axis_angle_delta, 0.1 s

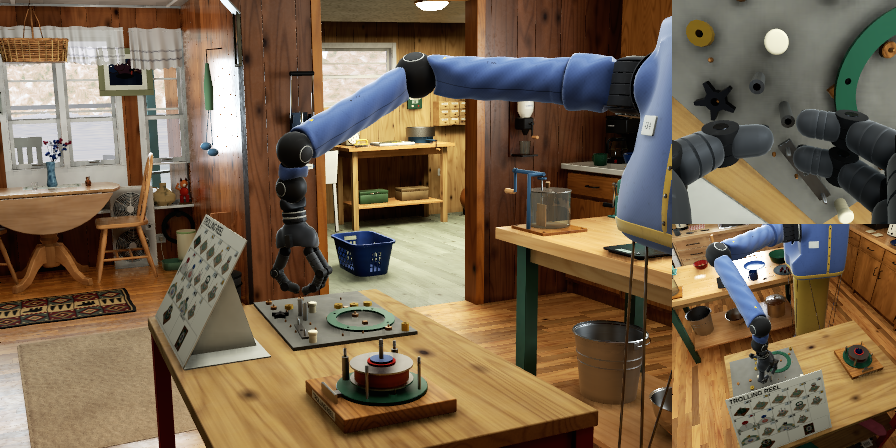R 854 -420 921, -6 5 -100, -84 53 8, 15, tips 0 -20 159, 15 18 160, -15 18 160. Base. Camera 1013 1394 1396, -13 -98 -17, -99 14 -3

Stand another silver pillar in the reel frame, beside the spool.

position: 0.1 0.0 -1.6; gripper: 1.5; thumb: 0.0 0.0 0.0; index: 0.0 0.0 0.0; middle: 0.0 0.0 0.0
base: 0.0 0.0 0.0
